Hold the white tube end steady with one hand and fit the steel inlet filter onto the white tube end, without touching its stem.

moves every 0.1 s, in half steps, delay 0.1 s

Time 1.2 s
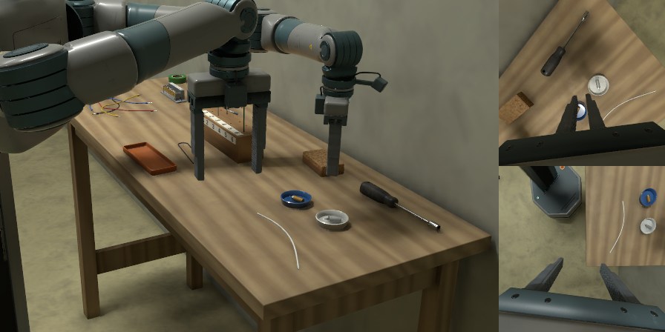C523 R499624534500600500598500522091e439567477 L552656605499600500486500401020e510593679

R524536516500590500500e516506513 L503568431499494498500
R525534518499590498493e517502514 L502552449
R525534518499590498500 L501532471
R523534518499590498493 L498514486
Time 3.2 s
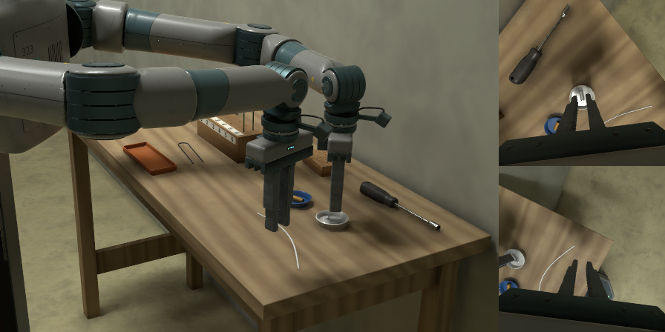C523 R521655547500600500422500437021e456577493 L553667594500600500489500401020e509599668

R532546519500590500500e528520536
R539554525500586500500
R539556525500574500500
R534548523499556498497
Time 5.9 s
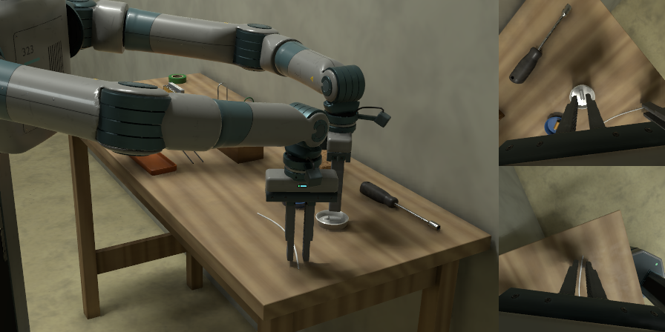C523 R531675552500600500400500498018e464587504 L553667594500600500489500401020e509599668

R499510503
hold
hold
R498500501500500500482
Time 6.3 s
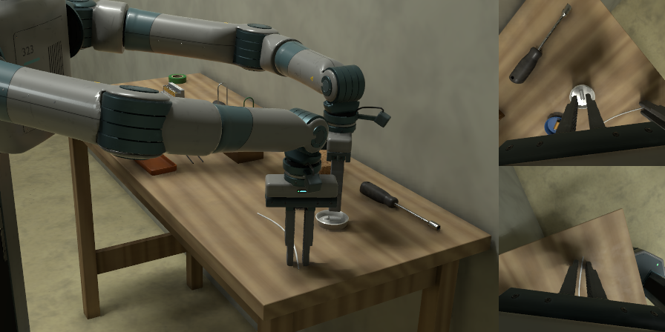C523 R531676552500600500400500498018e464588504 L552667594500600500489500401020e509599668

hold
hold
hold
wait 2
R497484503499498498500
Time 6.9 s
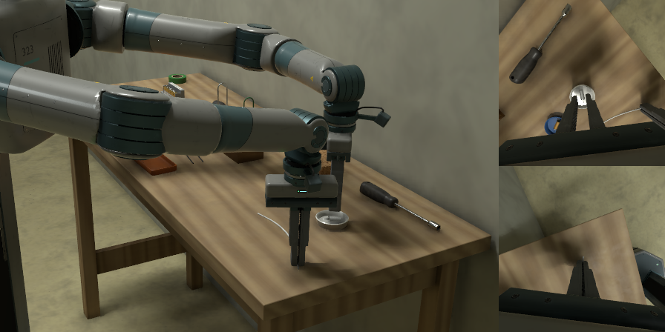C523 R531676552500600500400500498002e464588504 L552667594500600500489500401020e509599668

R494464507500496496500
R486432513500488489500
R475408522502476480500
R460402534505460467500
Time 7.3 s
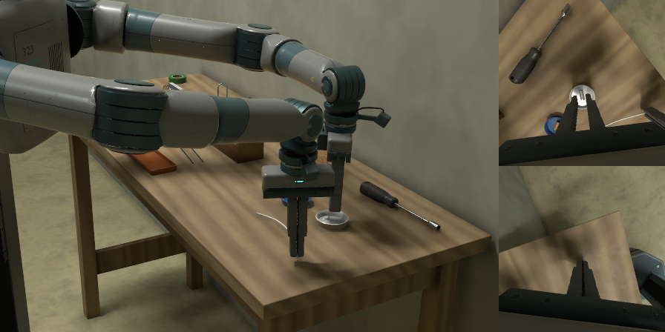C523 R529665554508600501401508489002e461582500 L553667594500600500489500401020e509599668

R446406547510448457500
R436422558516438452500
R427434568522432449500e415496404
R424444572526432450500e412516407
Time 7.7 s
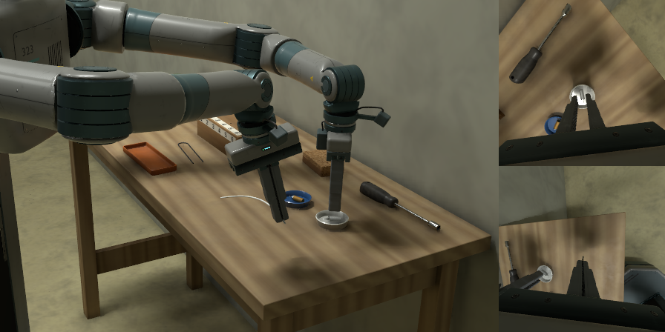C523 R520653562530594514414533462002e450577485 L552667594500600500489500401020e509599668

R425450569530434452500e410532412
R436458558528446464500e424538430
R452468545524460474500e441532449
R472482527515476485500
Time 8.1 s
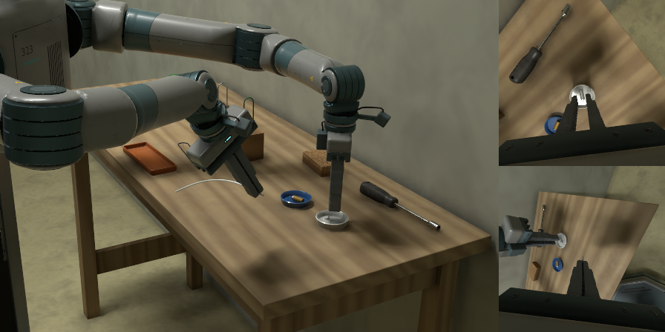C523 R509646571542581540441558444002e437581473 L552666594500600500489500401020e509598668

R487492514
hold
hold
hold
L499498503
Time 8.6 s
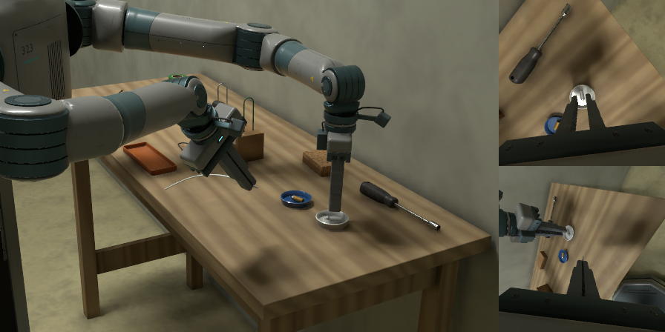C523 R507645573543579544445562444002e435582471 L553667594500600500489500401020e509599668

hold
R499500503
R499502503
hold
R499500503
hold
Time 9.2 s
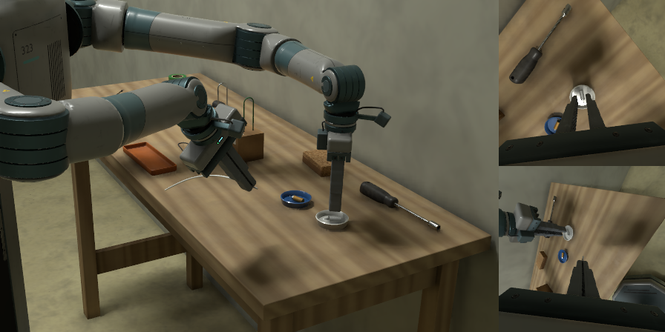C523 R507645573543579544445562444002e435583471 L553667594500600500489500401020e509599668

hold
L501510502500496500500
L501522502500492500500
L502536499500492500500
L502540499500494500500
L500534500
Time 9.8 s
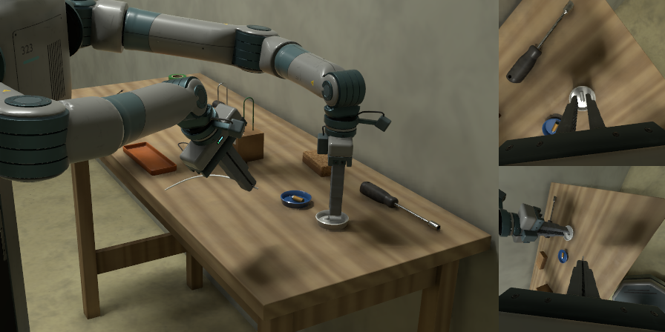C523 R507645573543579544445562443002e435583471 L553671594500600500493500400020e509601667

L499524503
hold
hold
hold
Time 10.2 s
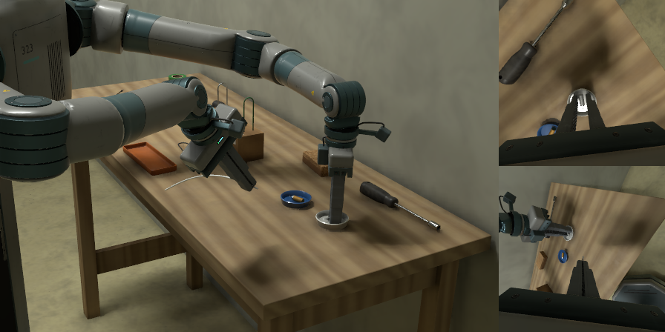C523 R507645573543579544445562443002e435583471 L553675594500600500494500400020e509603667

L498498501500500500480
hold
hold
L499498503
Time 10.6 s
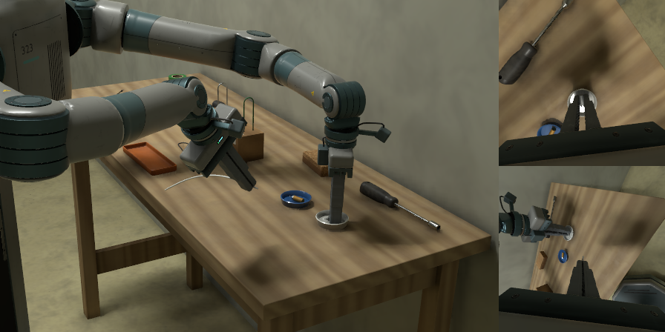C523 R507645573543579544445562444002e435583471 L553675594500600500494500400011e509603666

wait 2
L496484502497500499500
L495468498497502499500
L486440487491508499500
L475422472486516502500
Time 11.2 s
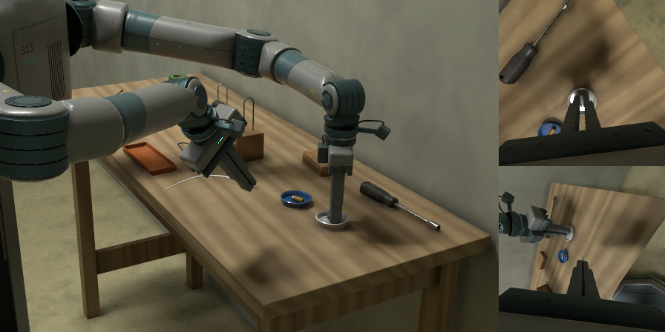C523 R507645573543579544445562444002e435583471 L553672593500600499493499400011e509601668

L459412455474528505500
L444414437466538508500
L430426423457546512500
L418436411452552516500
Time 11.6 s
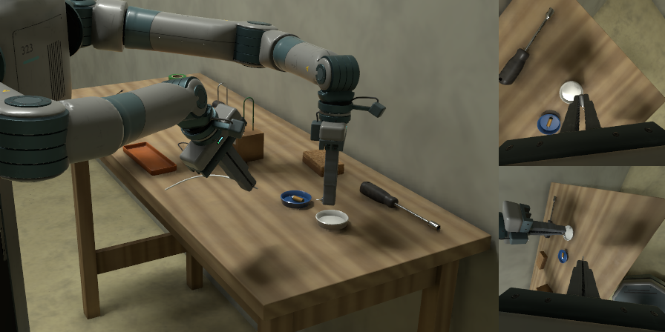C523 R507645573543579544445562444002e435583471 L546658585496599485477484404011e510598671

L412444407450556521500
L410446408452558525500
L410452417457554527500
L414460432463546525500
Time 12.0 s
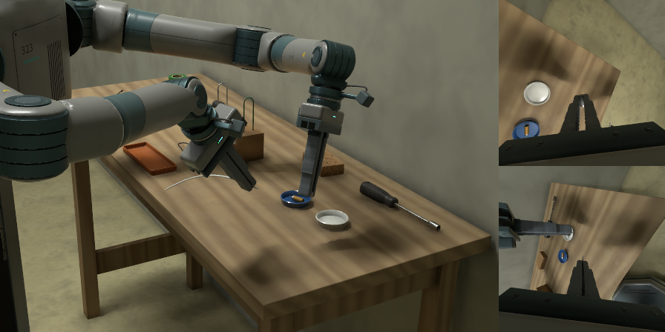C523 R507645573543579544445562443002e435583471 L530647567472588461450452428011e509603668

L425478458476532519500
L437494481484520513500
L455504497
L470506506
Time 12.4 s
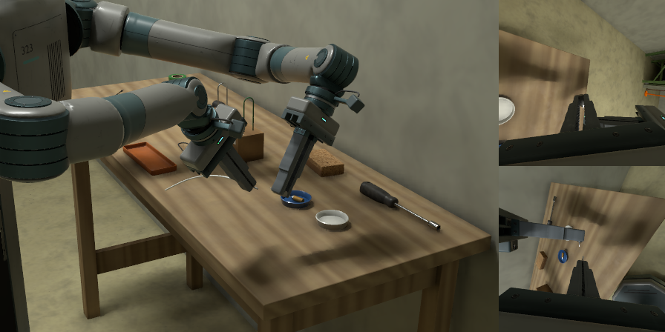C523 R507645573543579544445562444002e435583471 L519645562459580457445440442011e508608665

L483504507
hold
hold
hold
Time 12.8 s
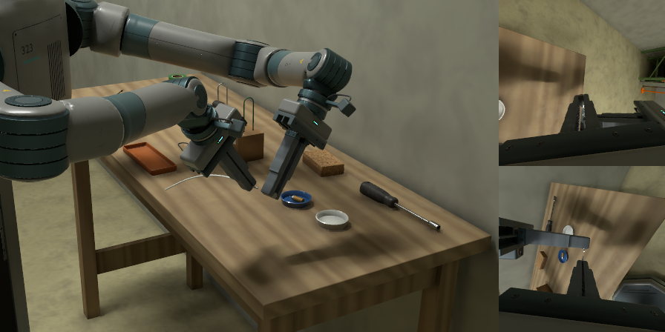C523 R507645573543579544445562444002e435583471 L517646562458580456445439442011e508609667

hold
L498498505
L498496505
L497496508
L494496507
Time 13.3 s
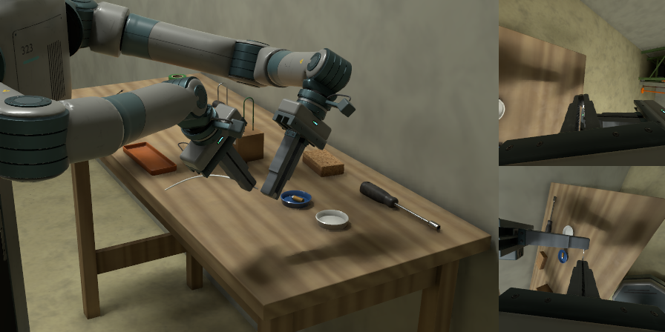C523 R507645573543579544445562444002e435583471 L517646563458580456445439442011e508609667

L494498507
L492498508
hold
L494498507
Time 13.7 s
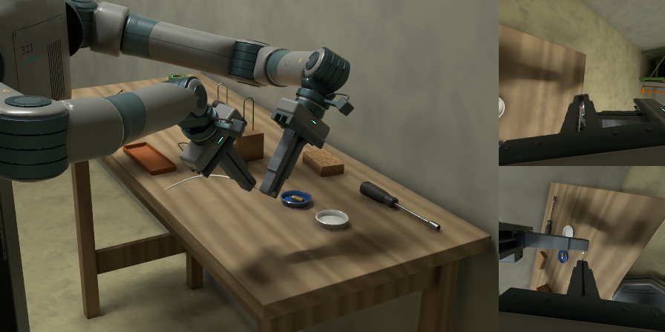C523 R507645573543579544445562444002e435583471 L516646563458580456445440442011e508609668

hold
L496498506500502500500
hold
hold
hold
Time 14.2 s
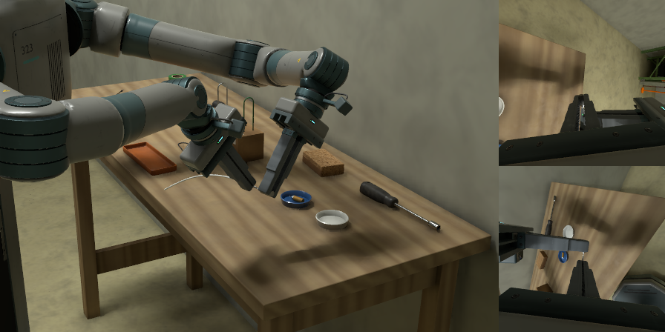C523 R507645573543578545446562443002e435583471 L515646564458580456445439443011e508609669

L494498507
L491500510
L488500512503502501500
L487500514
L487498514503504503500
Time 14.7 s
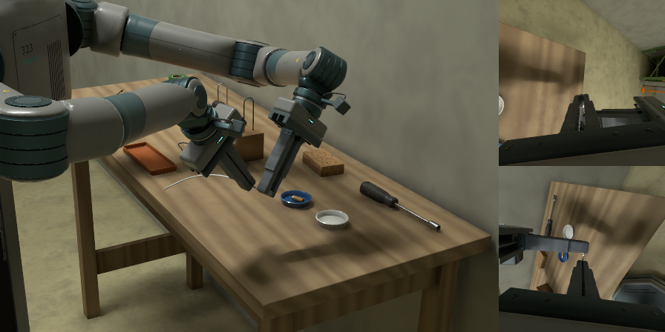C523 R507645574542579545446562443002e435583471 L514646565458580457445440442011e508609670

L485498515
L483500516
L483500516504504505500
L487500514
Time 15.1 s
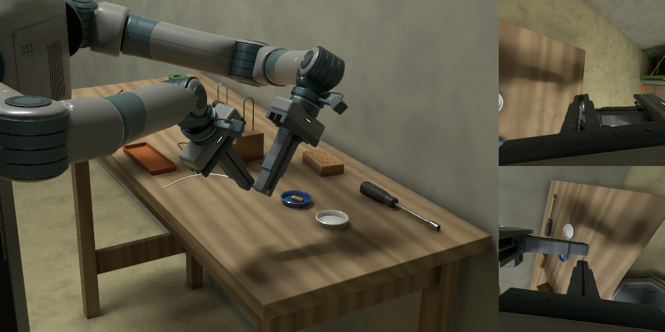C523 R506645574542579546446562443002e435583471 L513646566457580458445440442010e508609671

L490500511505506507500
hold
L491500508
hold
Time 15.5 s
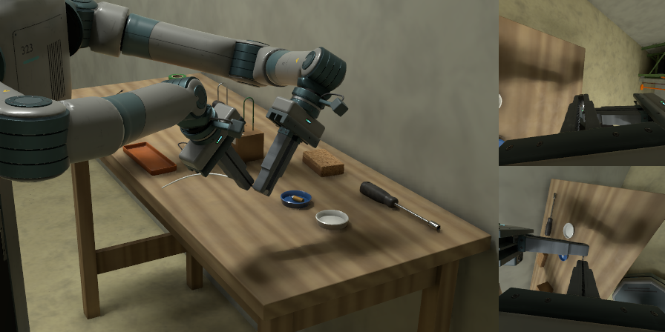C523 R506645574542578546446562443002e435583471 L513646566456580459445440442010e508609670

hold
L497498503500500500500
L502496499497498497500
L507496495
L508498494
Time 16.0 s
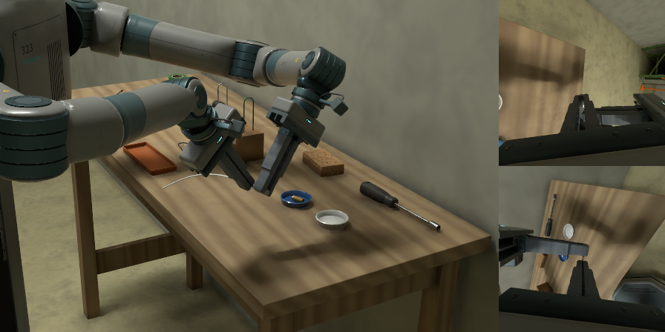C523 R507645573543579545446562443002e435583471 L514646565457580457445439443010e508609670

L507498495
hold
hold
hold
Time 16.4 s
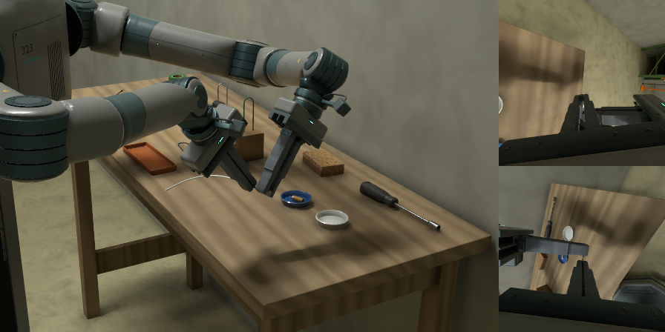C523 R508645573543579544445562444002e435583471 L514646565456579458445439443010e508609669

L501498502499500498514
hold
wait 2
L499498503
L506488508
